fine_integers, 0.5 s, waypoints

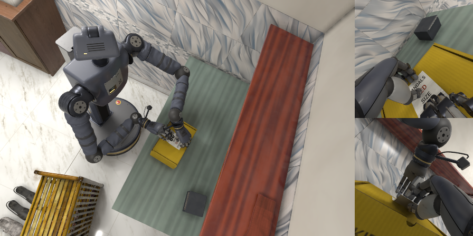R 511 -6 951, 88 7 -47, 47 4 88, 5, tips 15 38 124, 22 58 124, 4 58 125, -13 56 121, -28 55 109. L 590 -4 940, 6 -2 -100, -96 28 -7, 21, tips 15 -30 124, 21 -66 125, 4 -67 125, -13 -67 122, -27 -69 109. Base. Camera 557 -409 2190, -5 39 -92, 82 54 18
51095,-590,95078,15074,16318,9814,527,1455,3771,12404,2157,5809,12447,361,5787,12505,-1277,5647,12059,-2763,5499,10917,58970,-393,94005,-18546,24883,-865,2129,1529,-3033,12411,2099,-6644,12522,421,-6680,12521,-1270,-6669,12151,-2713,-6908,10912,0,0,0

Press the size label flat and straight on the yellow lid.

50786,-661,95403,15077,16318,9803,2402,1519,2517,12413,2156,6435,12473,371,6407,12509,-1276,6402,12159,-2761,6683,10918,58949,-212,93290,-18706,25097,-295,3225,1446,-1927,12579,2098,-6662,12527,423,-6679,12524,-1272,-6663,12154,-2726,-6945,10912,8,0,1
